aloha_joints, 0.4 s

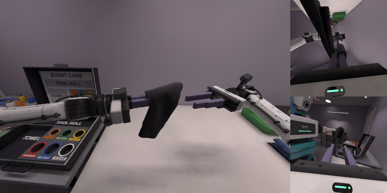R joints 71 29 -51 51 -29 102 -79, 501 -94 1191, -42 91 0, 91 42 0, 39. L joints 90 66 -90 131 32 0 56, 450 19 1222, 43 -90 0, 90 43 3, 5. Torso joints 399. Base. Head 12 30. Camera 158 19 1393, 85 18 -50, 21 -98 0
[1.565, 1.148, -1.565, 2.283, 0.554, -0.004, 0.981, 0.04, 1.244, 0.510, -0.898, 0.891, -0.509, 1.774, -1.378, 0.31, 0.399, 0.000, 0.000, 0.000, 0.209, 0.523]

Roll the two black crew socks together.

[1.567, 1.148, -1.569, 2.279, 0.285, 0.003, 0.702, 0.00, 1.244, 0.509, -0.898, 0.891, -0.509, 1.774, -1.378, 0.31, 0.399, 0.000, 0.000, 0.000, 0.209, 0.524]
